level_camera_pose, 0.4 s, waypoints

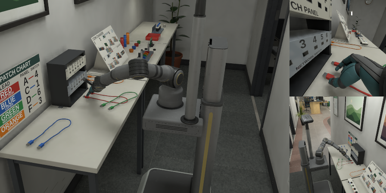R -321 765 1591, -61 76 20, 31 0 95, 16, tips 13 20 105, 13 59 105, 5 36 62. Base. Camera 797, 1 44 90, 100 -2 0
R420691648439576520531500595016t500500500i500500500m500500500 B500500500

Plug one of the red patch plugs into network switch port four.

R417697649439576520531500595015t500499500m500499500
